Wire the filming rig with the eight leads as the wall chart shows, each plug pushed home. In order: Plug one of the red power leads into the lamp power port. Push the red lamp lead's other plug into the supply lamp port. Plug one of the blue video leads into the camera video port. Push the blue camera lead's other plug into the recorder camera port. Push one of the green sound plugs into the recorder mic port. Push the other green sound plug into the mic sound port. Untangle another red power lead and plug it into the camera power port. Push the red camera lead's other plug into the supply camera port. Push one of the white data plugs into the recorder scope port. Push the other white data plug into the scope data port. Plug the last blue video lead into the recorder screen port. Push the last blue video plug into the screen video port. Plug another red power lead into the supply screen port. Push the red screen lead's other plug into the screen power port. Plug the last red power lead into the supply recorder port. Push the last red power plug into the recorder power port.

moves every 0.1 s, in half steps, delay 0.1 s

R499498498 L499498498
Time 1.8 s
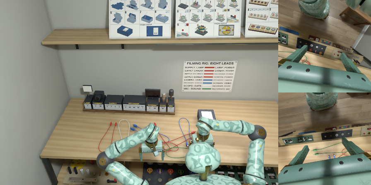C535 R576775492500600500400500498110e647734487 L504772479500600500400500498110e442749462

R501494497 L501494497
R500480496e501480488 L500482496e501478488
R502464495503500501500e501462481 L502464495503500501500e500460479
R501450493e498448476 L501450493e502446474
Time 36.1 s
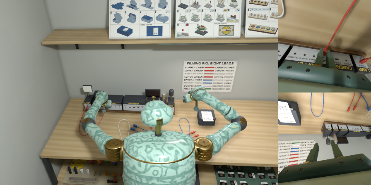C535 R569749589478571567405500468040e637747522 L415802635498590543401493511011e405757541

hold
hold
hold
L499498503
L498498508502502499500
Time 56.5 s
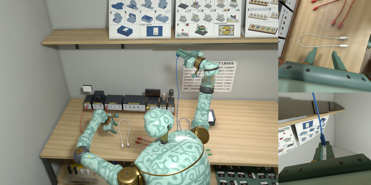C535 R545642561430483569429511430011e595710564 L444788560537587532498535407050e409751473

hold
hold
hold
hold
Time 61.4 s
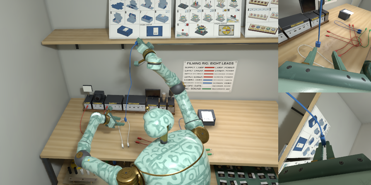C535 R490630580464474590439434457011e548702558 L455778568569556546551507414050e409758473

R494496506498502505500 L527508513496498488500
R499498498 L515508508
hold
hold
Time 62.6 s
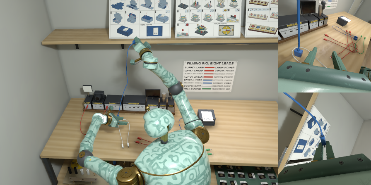C535 R488630581466474591441431458011e545701556 L460779571573551545553500415050e411761475

hold
hold
hold
hold
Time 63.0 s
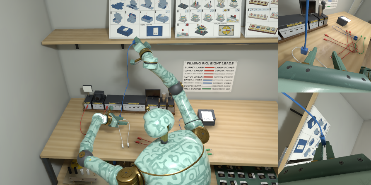C535 R488630581466474591441431458011e545701556 L460779571573551545553500415050e411761475

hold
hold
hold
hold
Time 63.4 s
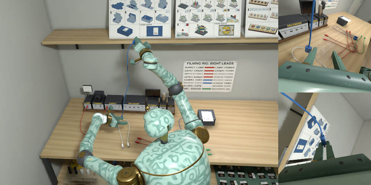C535 R488630581466474591441431458011e545701556 L460779571573551545553500415050e411761475

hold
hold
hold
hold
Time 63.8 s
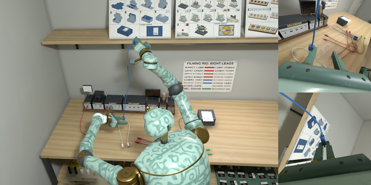C535 R488630581466474591441431458011e545701556 L460779571573551545553500415050e411761475

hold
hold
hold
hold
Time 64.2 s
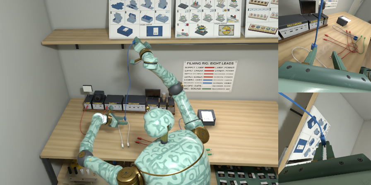C535 R488630581466474591441431458011e545701556 L460779571573551545553500415050e411761475

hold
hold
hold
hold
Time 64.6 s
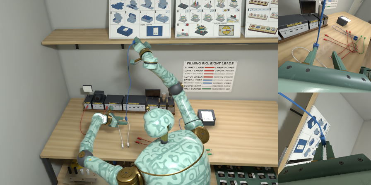C535 R488630581466474591441431458011e545701556 L460779571573551545553500415050e411761475

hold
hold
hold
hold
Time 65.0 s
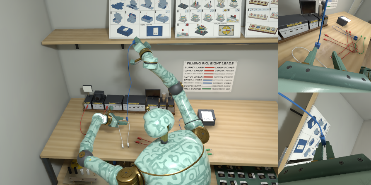C535 R488630581466474591441431458011e545701556 L460779571573551545553500415050e411761475

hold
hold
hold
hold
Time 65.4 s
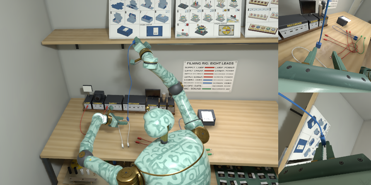C535 R488630581466474591441431458011e545701556 L460779571573551545553500415050e411761475

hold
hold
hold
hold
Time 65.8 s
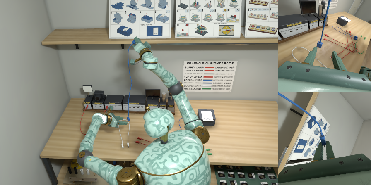C535 R488630581466474591441431458011e545701556 L460779571573551545553500415050e411761475

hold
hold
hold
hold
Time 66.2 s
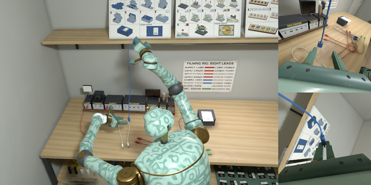C535 R488630581466474591441431458011e545701556 L460779571573551545553500415050e411761475

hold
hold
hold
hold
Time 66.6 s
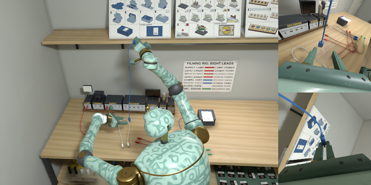C535 R488630581466474591441431458011e545701556 L460779571573551545553500415050e411761475

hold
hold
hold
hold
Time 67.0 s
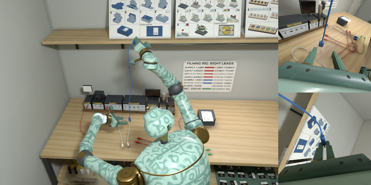C535 R488630581466474591441431458011e545701556 L460779571573551545553500415050e411761475

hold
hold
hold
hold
